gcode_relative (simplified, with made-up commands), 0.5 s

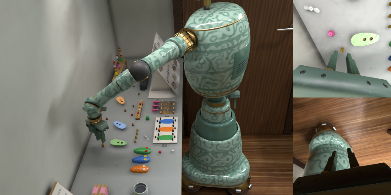R 52 -325 470, -23 30 -93, -80 -60 1, 30. L 238 726 857, -1 0 -100, -100 -9 1, 26. Base. Camera -776 1351 1866, 59 -58 -56, -75 -66 -11

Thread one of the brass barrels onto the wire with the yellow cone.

T2 G91 G1 X0.0 Y-0.5 Z-32.9
